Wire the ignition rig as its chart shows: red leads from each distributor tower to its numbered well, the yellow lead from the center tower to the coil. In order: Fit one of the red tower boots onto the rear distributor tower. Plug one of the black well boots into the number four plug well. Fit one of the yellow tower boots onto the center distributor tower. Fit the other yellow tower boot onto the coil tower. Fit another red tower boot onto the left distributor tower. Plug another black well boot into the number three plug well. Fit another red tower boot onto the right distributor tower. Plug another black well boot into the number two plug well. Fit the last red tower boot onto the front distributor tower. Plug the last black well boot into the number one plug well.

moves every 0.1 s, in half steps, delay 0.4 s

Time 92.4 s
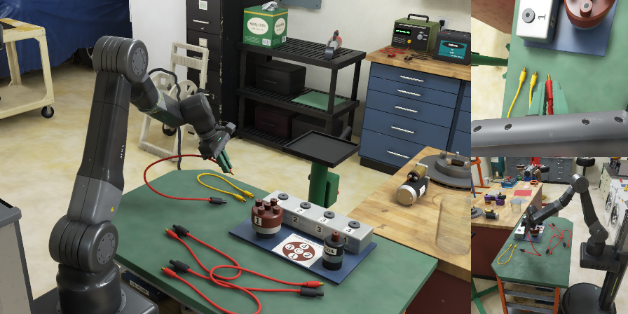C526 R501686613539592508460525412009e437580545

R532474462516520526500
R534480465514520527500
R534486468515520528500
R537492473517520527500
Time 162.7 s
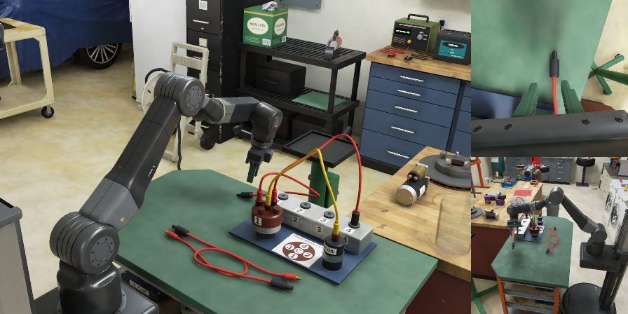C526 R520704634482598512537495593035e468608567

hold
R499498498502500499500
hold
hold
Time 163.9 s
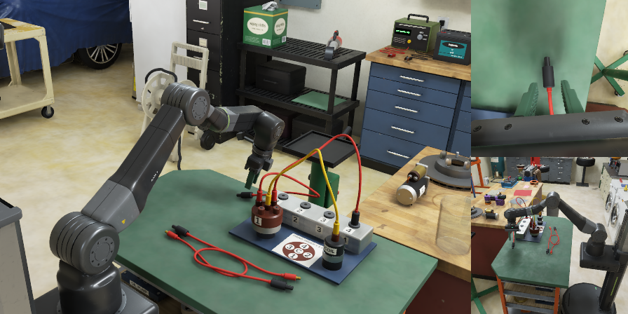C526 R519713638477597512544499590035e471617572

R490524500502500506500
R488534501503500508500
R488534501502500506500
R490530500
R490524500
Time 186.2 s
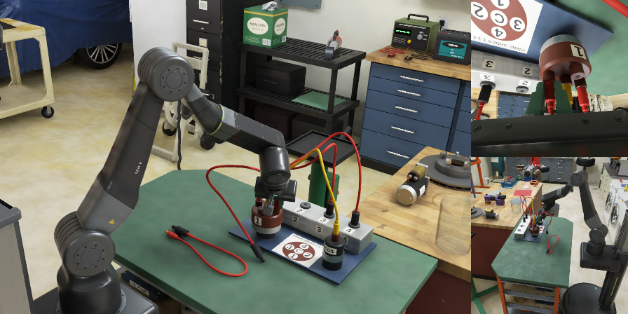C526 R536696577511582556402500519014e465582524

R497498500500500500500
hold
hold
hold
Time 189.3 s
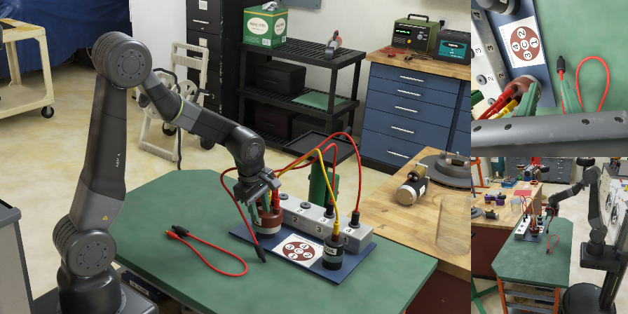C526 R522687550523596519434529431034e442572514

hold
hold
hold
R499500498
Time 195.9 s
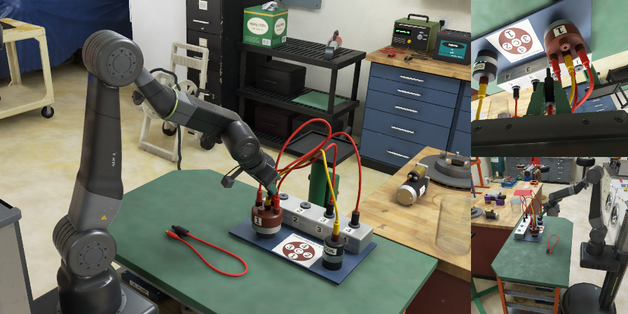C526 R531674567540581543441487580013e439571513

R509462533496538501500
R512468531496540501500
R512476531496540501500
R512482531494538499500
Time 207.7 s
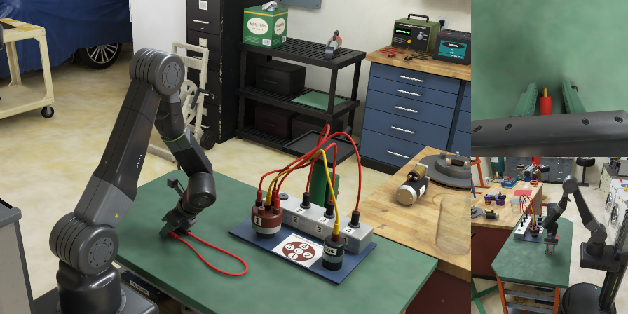C526 R454725585452581534557500582046e457588548

R512502476
R515502472
R513502473
R511502477499500498474
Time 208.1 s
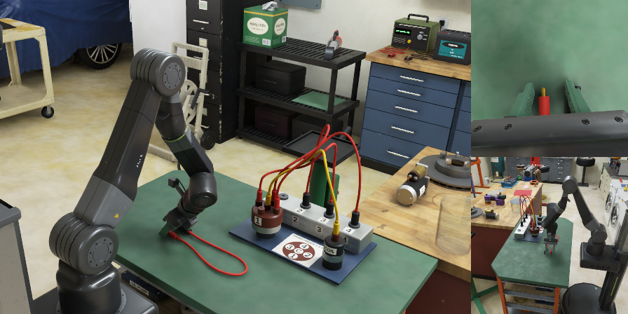C526 R454725585451580534557500582047e457589548

R507500483
hold
hold
hold
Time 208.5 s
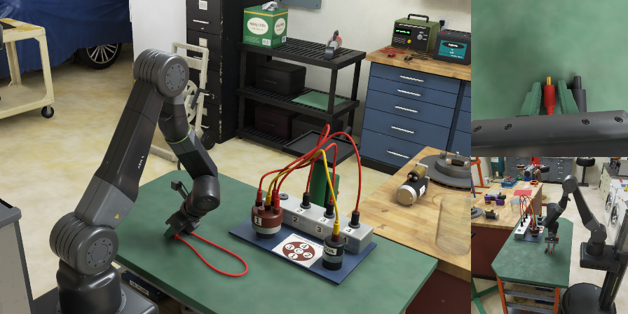C526 R457725580451580534557500582016e460589546

hold
R499500498499500498513
hold
hold
hold
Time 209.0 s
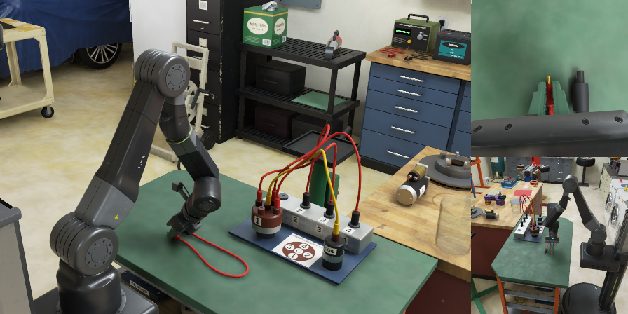C526 R458725579451581534557500582009e460588545

hold
hold
R502500499
R505500496
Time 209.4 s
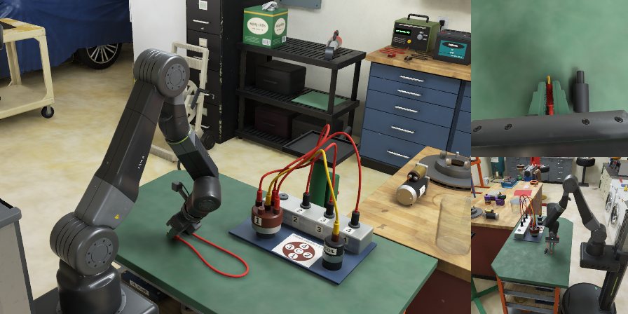C526 R458725579452581534557500582018e460588545

R508500494
R507500493
R505500494
hold
hold
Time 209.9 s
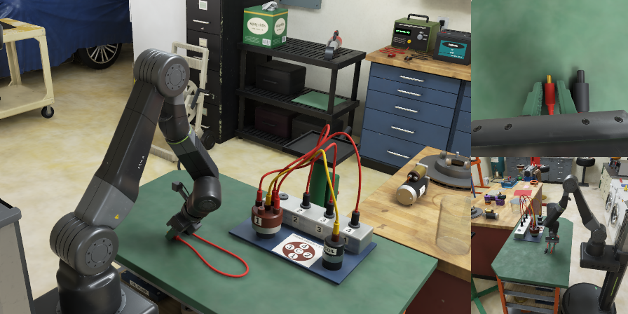C526 R458725579452581534557500582022e460588545

R499500498500500500478
hold
hold
hold
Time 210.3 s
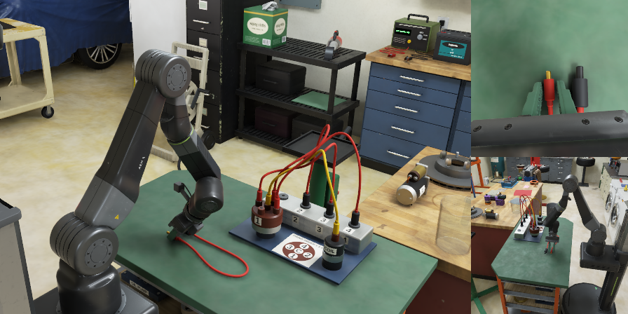C526 R459725578452581534557500582022e461588545

hold
hold
hold
hold
R499486498
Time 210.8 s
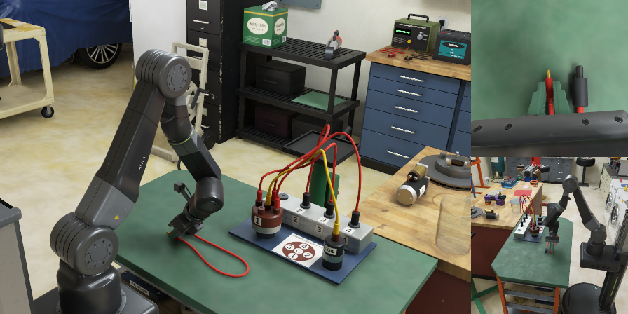C526 R459725578452581534557500582009e461588545

R497470500
R496450505504494495500
R493438510506488491500
R488436518508482484500
R486442525512478479500
R482448530514474478500
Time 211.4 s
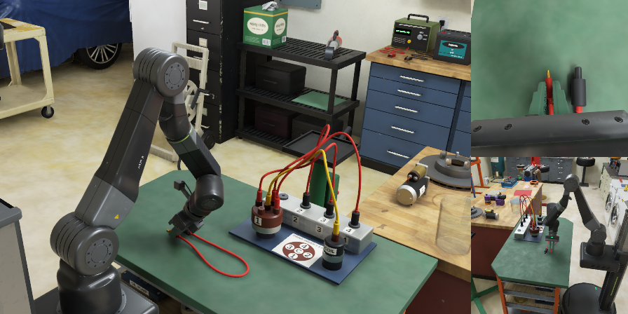C526 R459722578452581534557500582009e459586543

R482452530514472478500
R483454532515472479500
R482454533515472479500
R482454533515472479500
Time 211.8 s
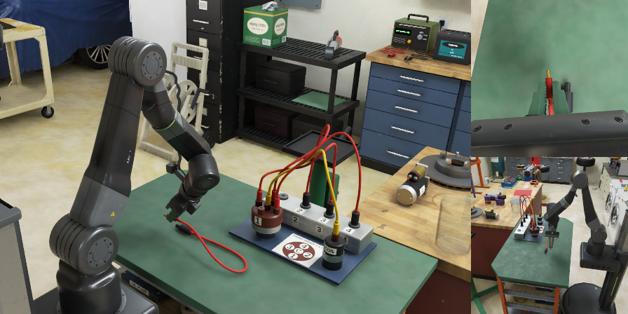C526 R457710582457584533546489588009e446578535

R483456534514470478500
R487458537514470478500
R489458540513472481500
R495462538512472479500
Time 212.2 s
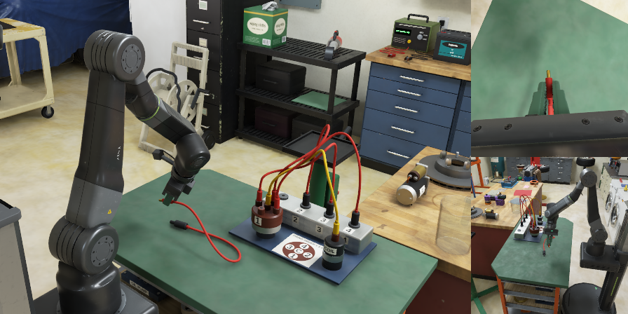C526 R454700589463587533524474593009e436574528

R503466535512472476500
R514476529514474475500
R525482524514474475500
R539490516516476474500
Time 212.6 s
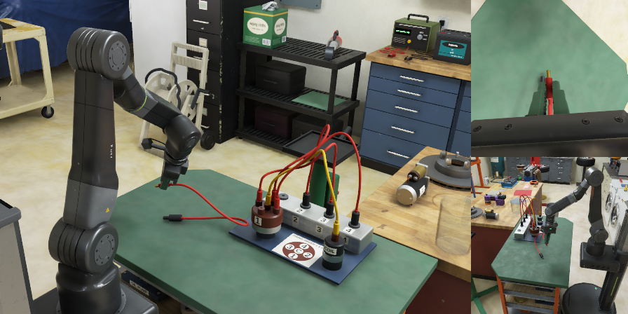C526 R451690598471589535496462592009e429572523

R550498508515480472500
R562504497515482469500
R568508488514482468500
R575510478514482468500
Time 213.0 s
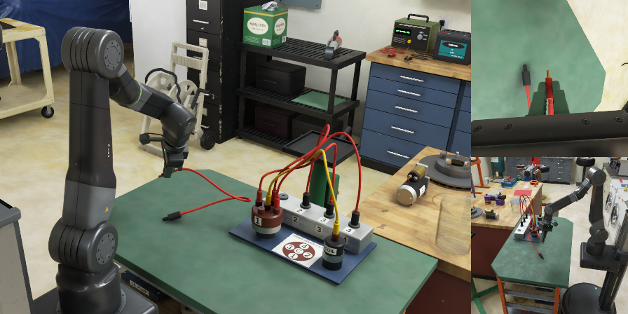C526 R454685604478590538473457586009e428571522

R581510472514482468500
R586508465512484469500
R588506461511484467500
R590500457511482467500
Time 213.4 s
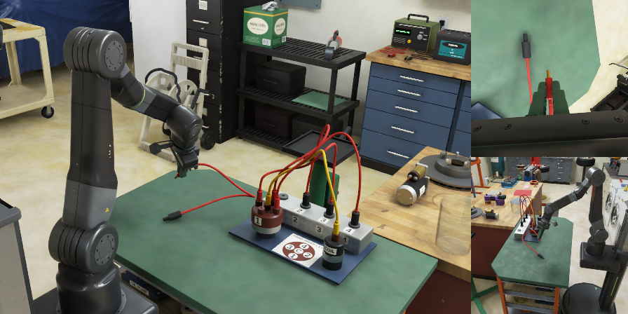C526 R468686603493588546449457574009e430571522

R591494455511482467500
R591488455511482467500
R589484456513482466500
R586480458513484466500
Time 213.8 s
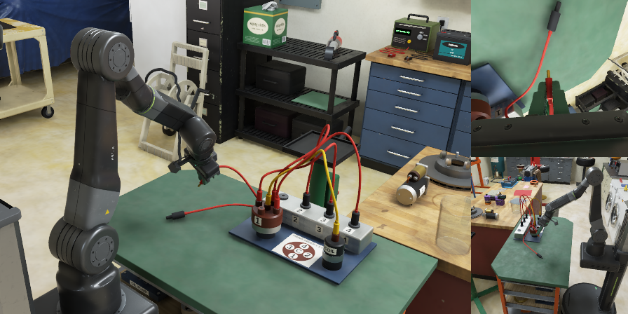C526 R484688597505584553433463564009e433572521

R581478459513484466500
R576480462512486465500
R571486466511490467500
R556504475509494474500
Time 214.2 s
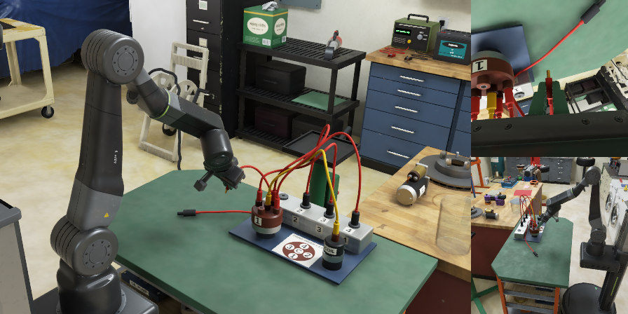C526 R504686588516577562418476551009e439572518

R540522481505496479500
R519532489503498488500
R504528495
R497516500
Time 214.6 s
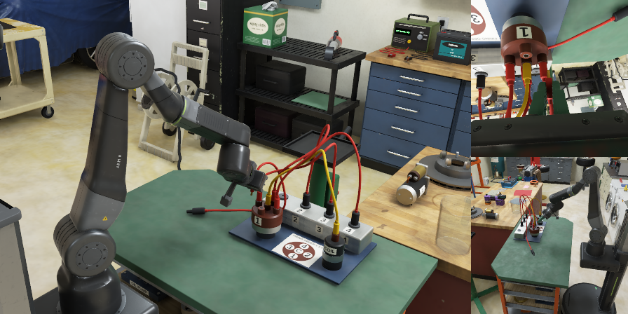C526 R520682580527566570409493542009e446573514

R497506500
hold
hold
hold
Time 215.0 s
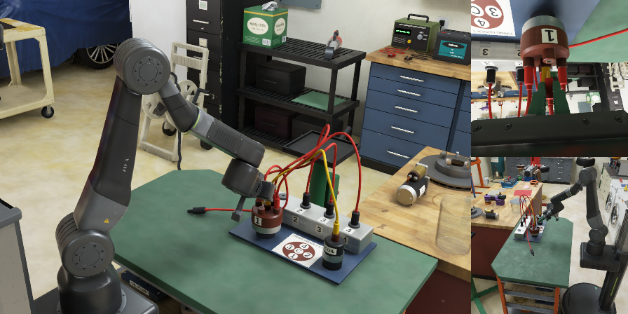C526 R526688577532561572408500540010e454576515

hold
R496500501503500500500
R494504499506500501500
R494508499
R496510498
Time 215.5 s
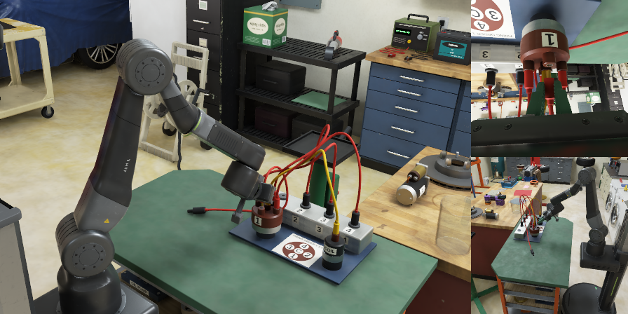C526 R526689577532561572408500540013e455576515

R497510500
R497510500
R497510500
R498512497
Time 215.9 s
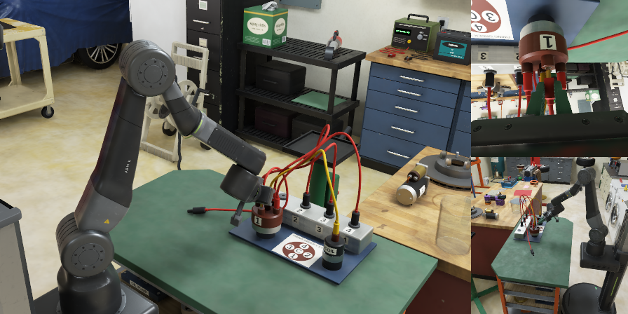C526 R525690577531560574408499540014e456577515

R498514497
R498516497
R496518498
R497520500
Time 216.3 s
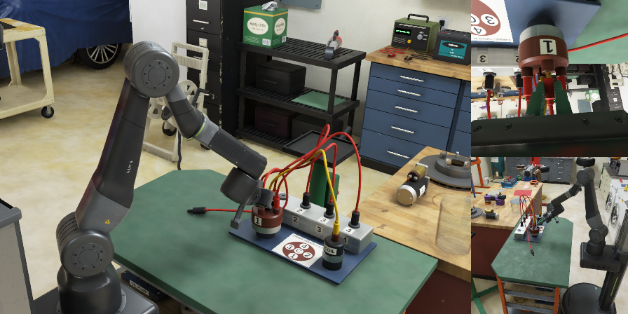C526 R525692577532559574408499540014e459578516

R497524500
hold
hold
R499512498
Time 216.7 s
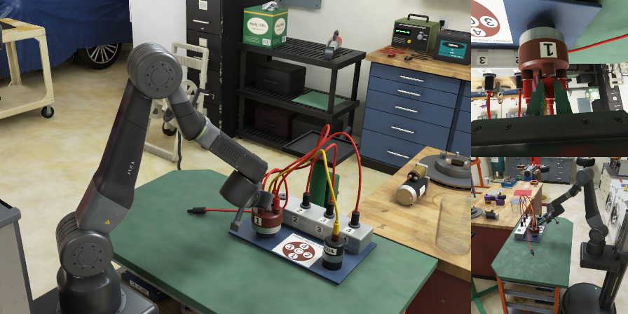C526 R525693577532558575408499540014e461578516

R499506498
R497500500
R497496500
R497494500
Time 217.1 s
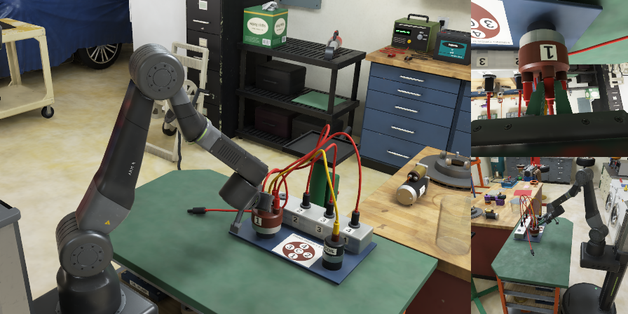C526 R525694577532558575408499540014e461579516

hold
hold
R497498500
hold
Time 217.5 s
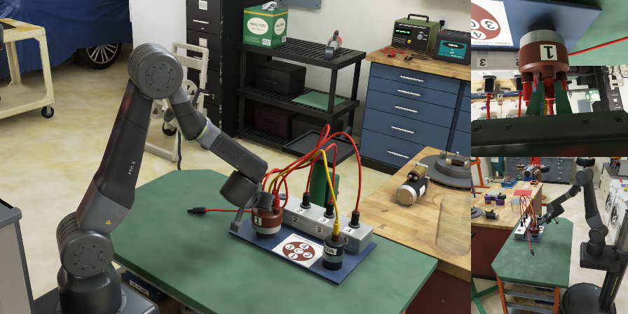C526 R525694577531560574408499540014e460578516

hold
hold
hold
hold
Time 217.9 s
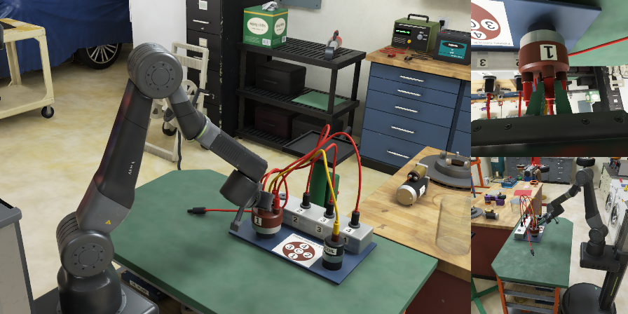C526 R525694577531560574408499540014e460578516

hold
hold
R497498500500500500511
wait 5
R498496497
R492486486
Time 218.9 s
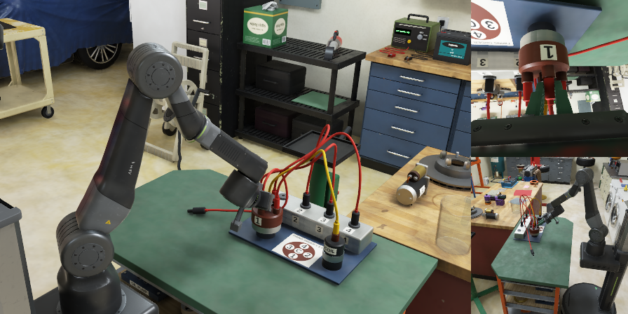C526 R525694577531560574408499540024e460578516

R486474473501500502500
R474464467499502508500
R465466471494504516500
R458488493489510530500
R458510518485518541500
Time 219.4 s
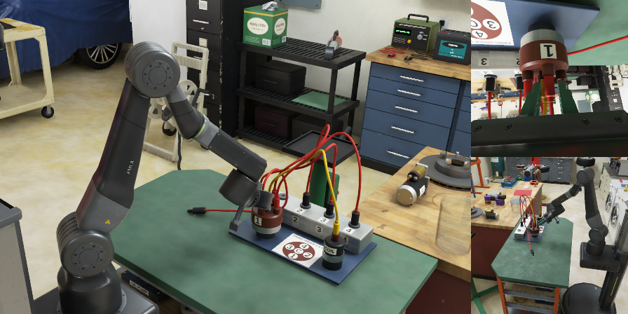C526 R524692575531560574408499540025e459578515

R464520538482524543500
R468522548482526543503
R469526557482528543500
R469530559480528541505
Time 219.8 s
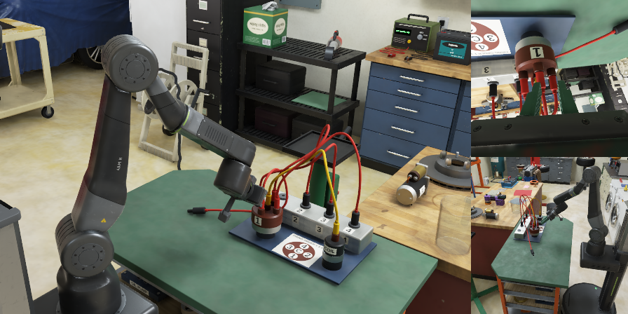C526 R517688571524568569412486545025e448573512

R468534558479526542500
R468536555477524544500
R472536550476524542500
R473534549475524540505
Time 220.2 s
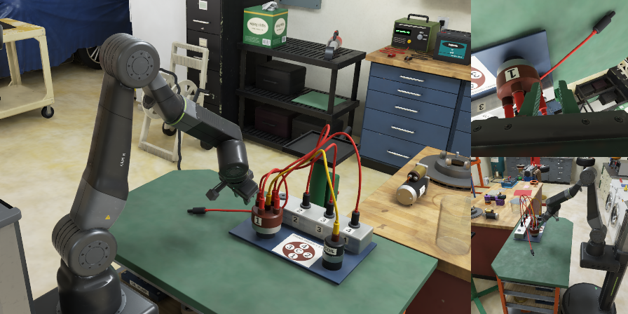C526 R510693582512583555430468564030e447574520

R476530545472526540500
R476524542472526540500
R474518539474526539500
R471514535475528538500
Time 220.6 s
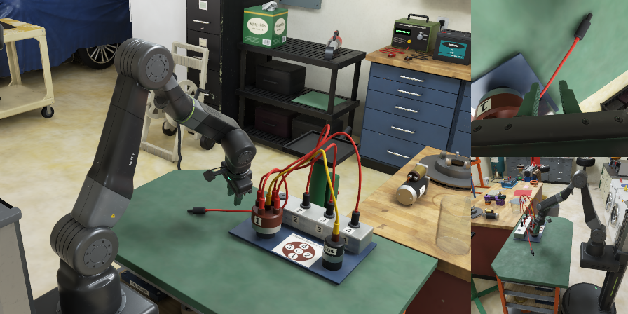C526 R504701594494592539454463580035e452580533

R465512530475528538500
R461508525474528536500
R459506522474528536500
R457510519476526532500
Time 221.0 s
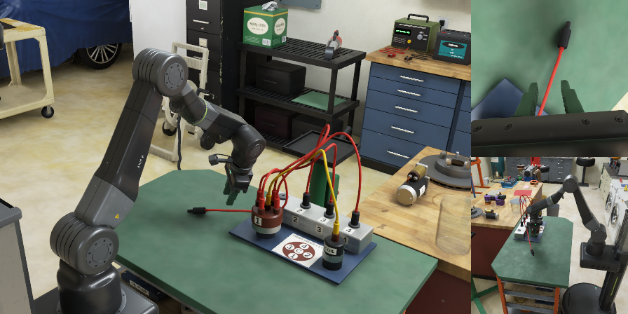C526 R499706603472593523481471594035e459588546

R456518517480520527500
R456524514485514521500
R466528507491508511500
R477524502
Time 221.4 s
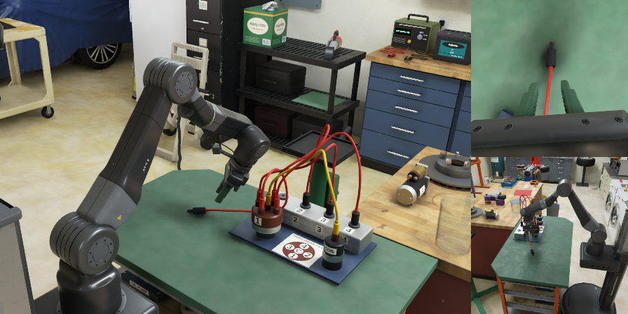C526 R491708609452587513507489599035e464596554

R487512499
hold
R499500498
hold
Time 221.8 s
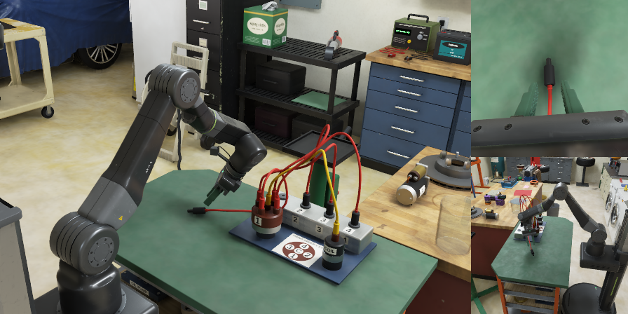C526 R483714612443582510517500599035e465601561

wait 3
R500498497
hold
hold
R497500500
R493508500501500504500
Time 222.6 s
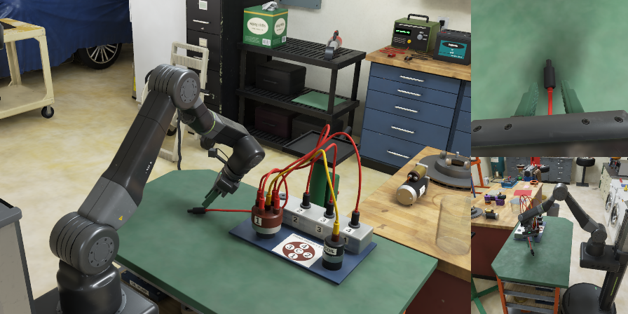C526 R482715612443582510517500599035e465602561

R486516501501500509500
R481522501502502513500
R477524502503502515500
R477526502
R478522501
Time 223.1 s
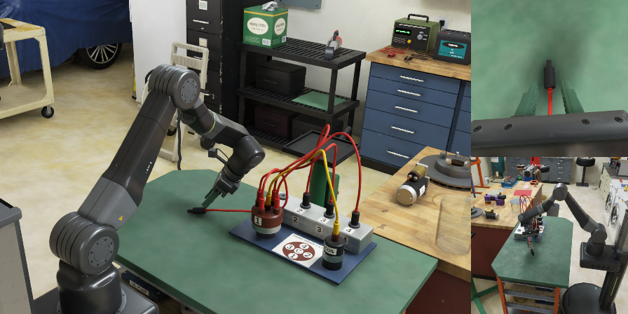C526 R482716612441580510517500599035e466603562

R481518501
R486514501
R493508500
hold
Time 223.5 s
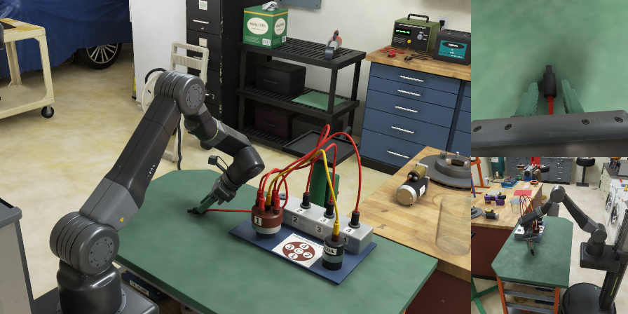C526 R478721612435575512517500598035e468606564

R499498498
R499498498500500500465
hold
hold
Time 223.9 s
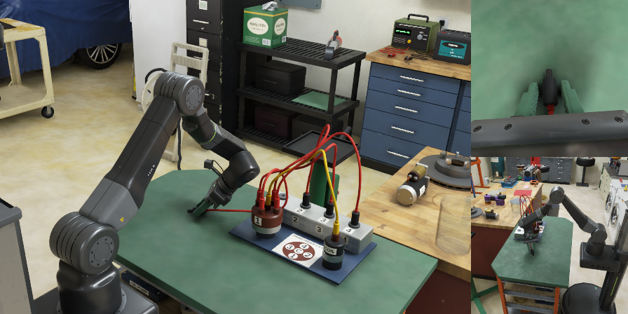C526 R475724613435575512517500598035e468608566

hold
hold
hold
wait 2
R499484498
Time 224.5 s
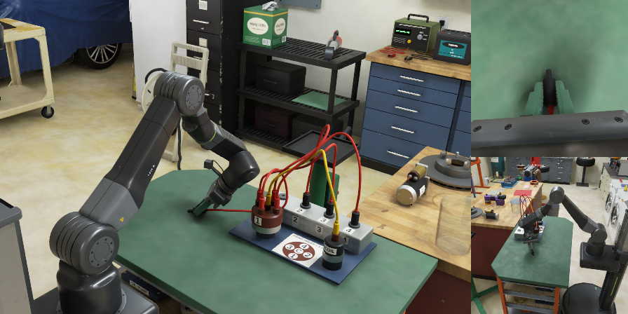C526 R475724613435575512517500598016e468608566

R500468500
R504450502498500497500
R513436508497502492500
R524424517494502482500
R534416527493504473500
